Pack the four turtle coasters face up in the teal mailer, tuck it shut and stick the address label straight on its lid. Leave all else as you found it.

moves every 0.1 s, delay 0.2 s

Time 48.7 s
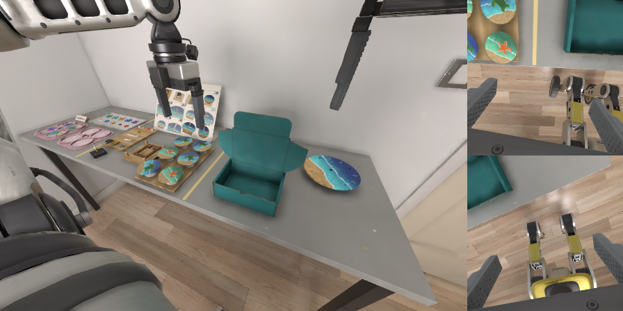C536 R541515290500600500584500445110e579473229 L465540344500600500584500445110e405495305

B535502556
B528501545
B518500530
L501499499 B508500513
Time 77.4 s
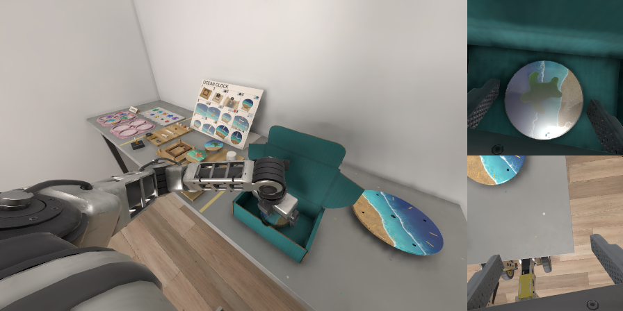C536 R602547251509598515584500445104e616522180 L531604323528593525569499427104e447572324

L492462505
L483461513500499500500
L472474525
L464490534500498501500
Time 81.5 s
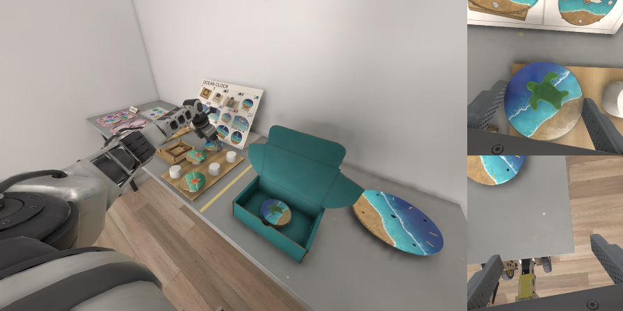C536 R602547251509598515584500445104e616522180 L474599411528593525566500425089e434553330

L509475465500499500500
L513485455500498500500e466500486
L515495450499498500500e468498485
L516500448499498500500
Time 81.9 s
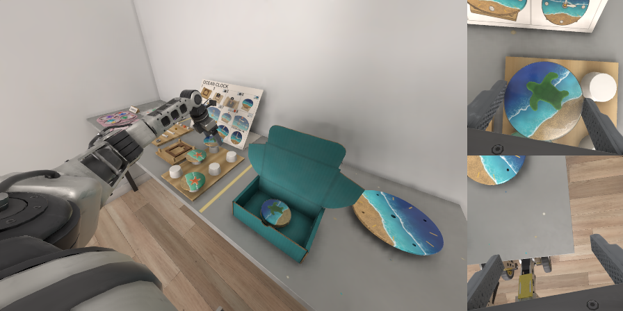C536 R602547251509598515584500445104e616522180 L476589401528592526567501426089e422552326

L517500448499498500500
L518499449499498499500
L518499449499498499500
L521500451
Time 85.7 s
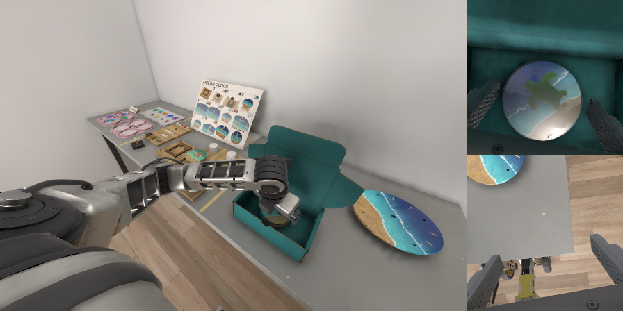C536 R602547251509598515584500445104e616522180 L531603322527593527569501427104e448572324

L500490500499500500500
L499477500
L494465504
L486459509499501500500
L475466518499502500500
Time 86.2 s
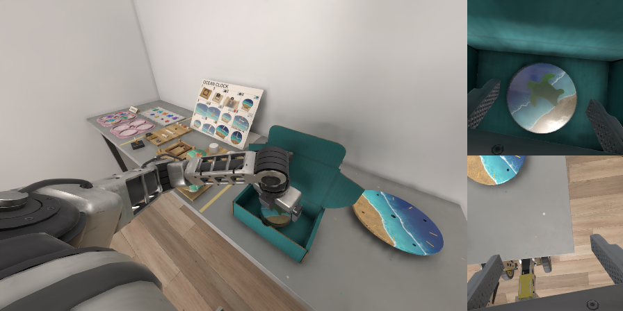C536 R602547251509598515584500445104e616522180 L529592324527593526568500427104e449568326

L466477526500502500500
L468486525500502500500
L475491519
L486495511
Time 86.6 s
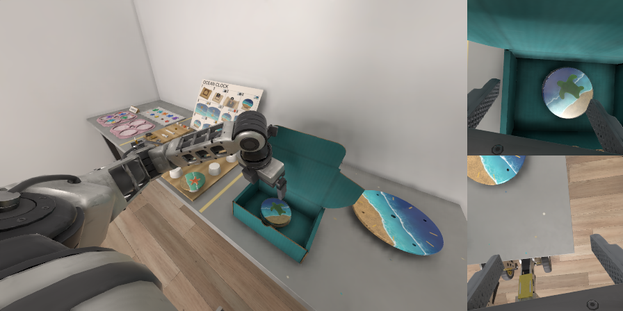C536 R602547251509598515584500445104e617522180 L517582332528593524566499425104e437561328

L495498504
hold
hold
B497500500
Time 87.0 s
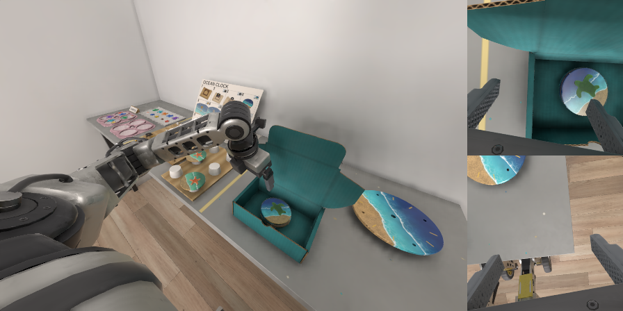C536 R602547251509598515584500445104e616522180 L514581335528593524566499425104e432560327

B486500499
B471500497
B457500495
B451500495
B453500496
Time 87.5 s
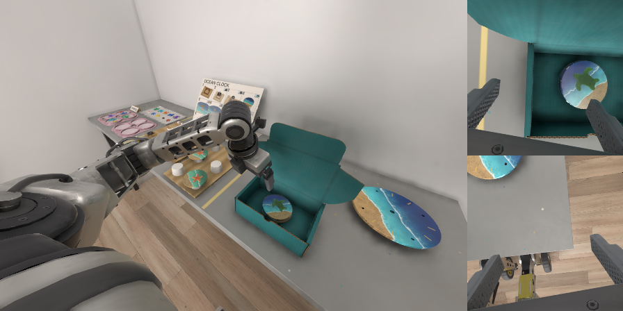C536 R602547251509599514584500445104e616522180 L514581335528593524566499425104e432560327

B464500497
B480500498
hold
hold
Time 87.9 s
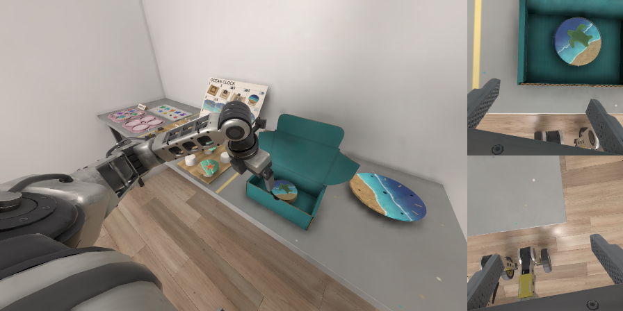C536 R602547251509598515584500445104e616522180 L514581335528593525566500425104e433560327

hold
hold
hold
hold
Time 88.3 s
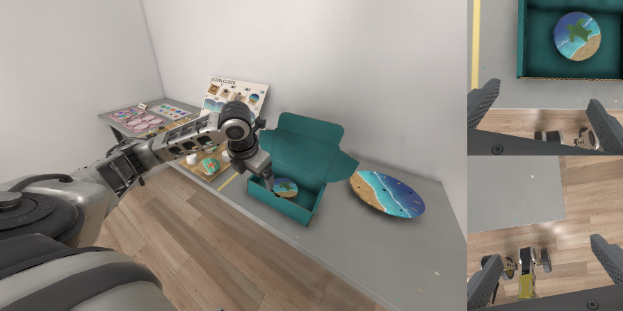C536 R602547251509598515584500445104e616522180 L514581335528593524566500425104e433560327

R498502513504494499460 L502496507502504501460
R496505527509488497460 L505490515503509501460
R493508541512482496460 L507485523505514502460
R490510549513477496472 L508482529506518502469
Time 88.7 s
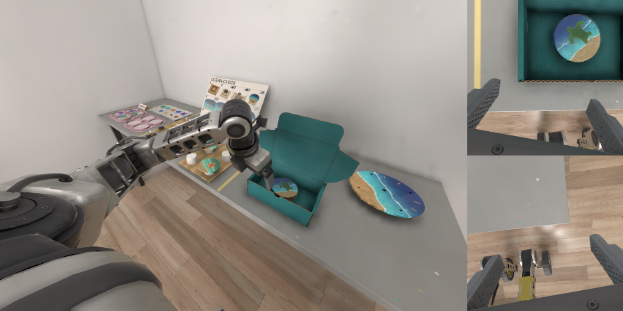C536 R601548259510597524590502456062e617522181 L515578339529592525559503419063e433558328

R489510553512474497500 L508480533506521502500
R488510554510474498500 L507479534505522502500
R487510553507474499500 L505480535503523501500
R487510552505474499500e502501538 L503481535501524501500
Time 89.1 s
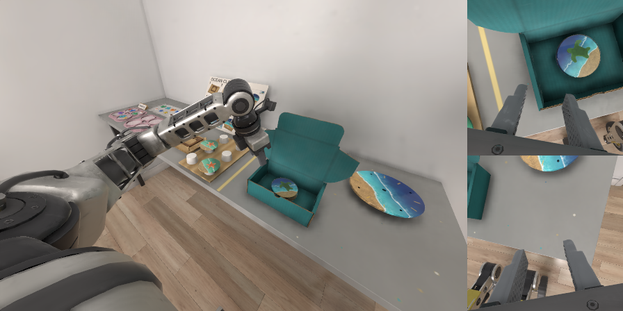C536 R596553282500591541600503493043e619523192 L518570354533592522531511406043e436553331

R488510552504473499500e499499542 L500482535500525500500
R488510552503474499500 L499484535499526500500
R488510551501474499500 L499488534497527500500
R489509550501474499500 L498492532495527499500
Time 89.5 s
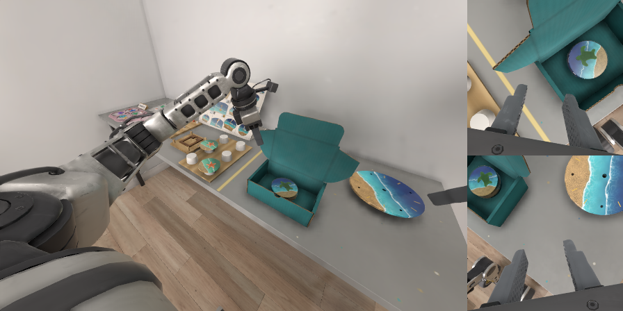C536 R591557301487589543596501527043e619523211 L518563367538592509498510401043e441547333

R491508548500476500500 L498497528495525499500
R492507545500479499500 L499500523495522498500
R494506537500482499500 L500502517496518498500
R496504527500487499500 L499503512497513499500
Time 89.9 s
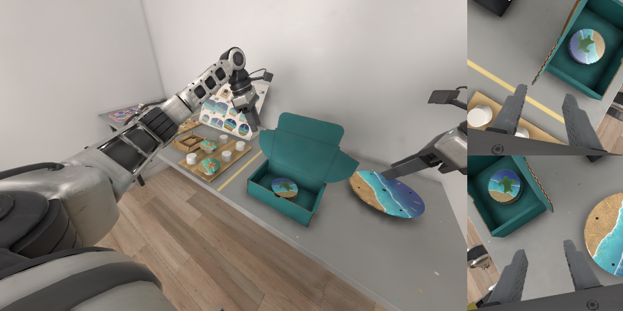C536 R586561324472590534578500562043e612526233 L518561380539590484458502409043e455538335

R498502515501493499500 L499502507498507500500
R499501506501497500500
R500500501
hold
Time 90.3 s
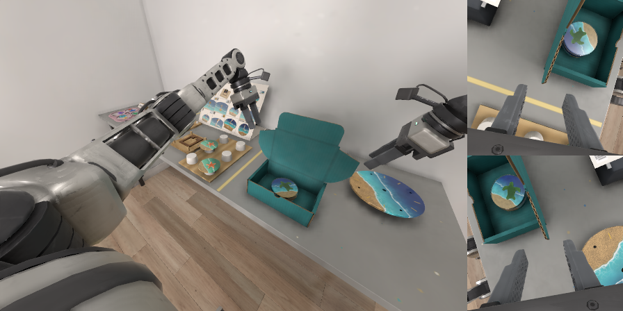C536 R586561330469590532571500570043e607526242 L518561382538590478450500413043e463533335

hold
hold
R496510502 L503511497
R492520505 L507521493
R491524506499500500500 L509524492
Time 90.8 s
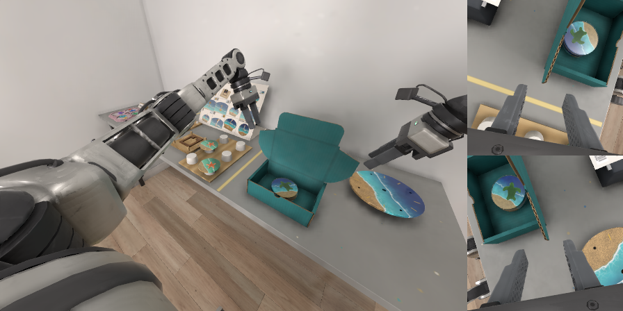C536 R585564331469590532572500570043e607527242 L519565382538590478450500413043e462534335

R492521505499500500460e497506504 L508520493501499500460
R495513503500500500460 L504512495501499500460
R498504501500500500470 L501504498500500500460
hold
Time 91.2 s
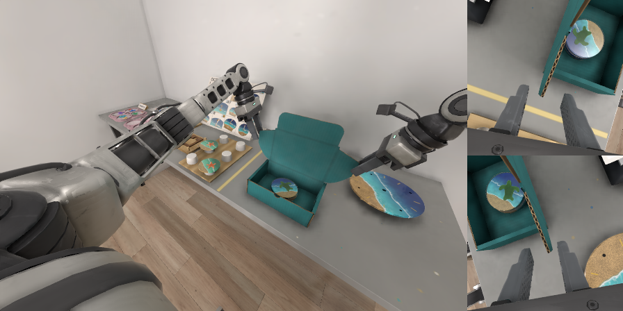C536 R582572332469590531572500570002e606531244 L521572379538590479451501413008e459542334

hold
hold
hold
hold
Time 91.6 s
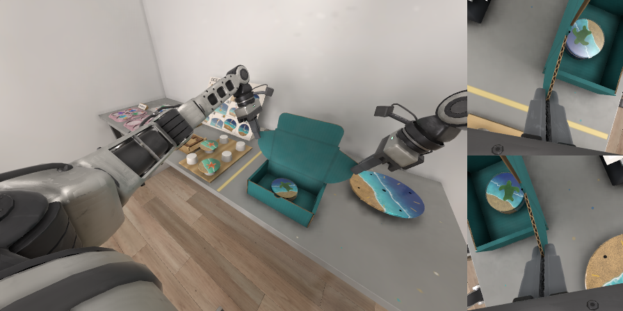C536 R582572332469590531571500570002e606531244 L521572379538590479451500413002e460542334

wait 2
R500501500500502500500 L500500500500499500500
R498501498500507500500 L499500498500493500500
R495501496500513500500 L498500495500487499500
R493500495500517500500 L497501493500483499500
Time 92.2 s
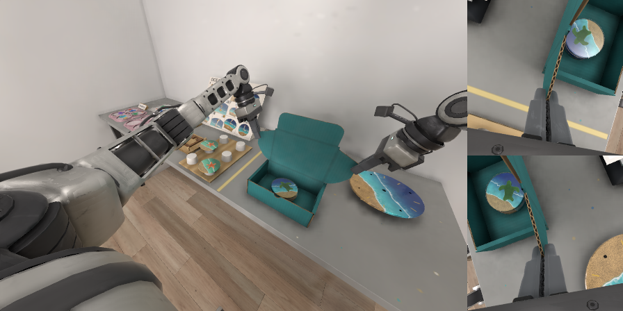C536 R582572332470590532573500568002e606531243 L521572379538590479452500412002e458543334

R492500495500519500500 L497500491500481500500
R491500496499521500500 L498500490500479500500
R490500496499522500500 L498500489500478500500e475509496
R489500496499524500500e499489500 L499500488500477500500
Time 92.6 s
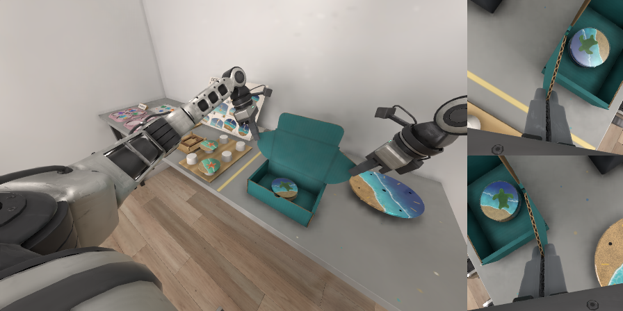C536 R578572330481590540590500543002e609529239 L520572375543590492481501402002e447549333

R488500497499525500500e497488503 L500500488500475500500
R487501498500526500500e494489508 L502500487500474500500
R486501499500527500500 L503501487500473499500
R485502499502527499500 L503502486501473498500
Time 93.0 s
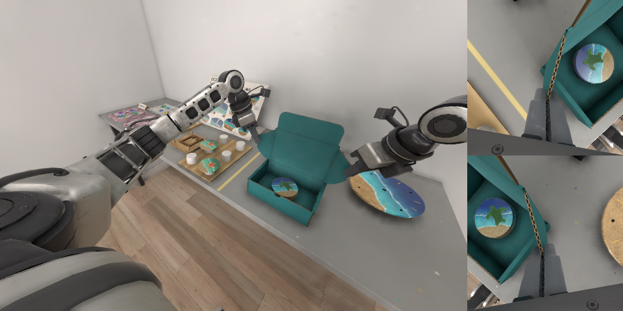C536 R574572329495590544599500512002e608524240 L520572370544590507513501401002e439552331

R484503499504527498500 L503503485503473497500
R483505499506528497500 L503504484505472494500
R483506500508527496500 L503506484506473492500
R484508499511524495500e480497521 L502508485507476490500
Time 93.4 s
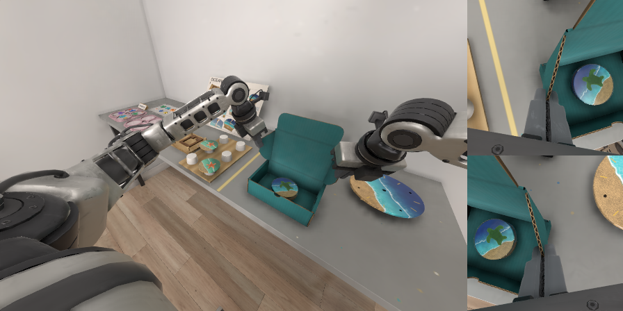C536 R567572328516587546596497471002e602522247 L521573364541587528552503415002e435555330

R485510497513520495500 L501510486508480489500
R487511497514516494500 L500511487509484488500
R489512496515513493500 L499512489510487487500
R491514495515507491500 L497514491512493488500
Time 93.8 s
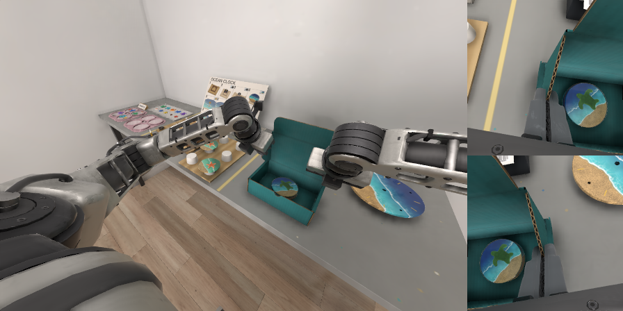C536 R561576327539576552580499441002e594522256 L522576357541575552578501437002e431562326

R494515493515502489500 L495515493514498489500
R496515493513499489500 L494515495515501490500
R497515494511498489500e489508509 L494514496514502492500
R498513495510497489500 L495513498513503493500
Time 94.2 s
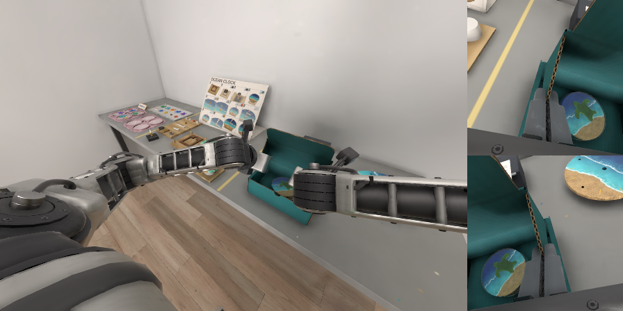C536 R557582325554552566576503435002e589528261 L520583353550552569582497443002e422568318

R499511495508497490500 L496511498511503495500
R500507497 L498507499507501498500
R500502499501500498500 L499502500502500500500
hold
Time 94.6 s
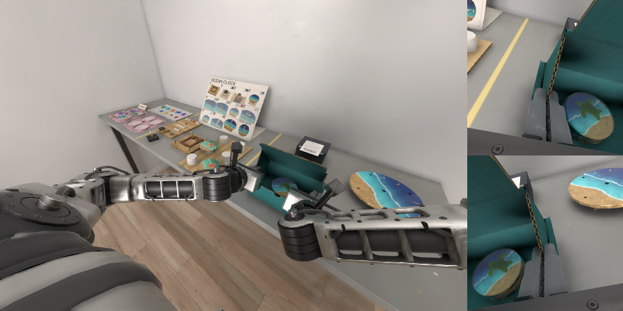C536 R557588323557536574579500438002e585532263 L518588352557535574580499439002e415571312

hold
R500501500
hold
hold
R500502500 L500500501
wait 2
R500500500
hold
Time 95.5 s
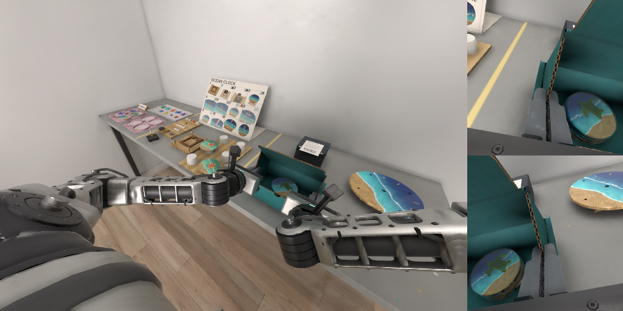C536 R557588323558536573579500438002e585532263 L518588352557535574579500439002e415571312

hold
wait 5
R500500500500500500513
hold
hold
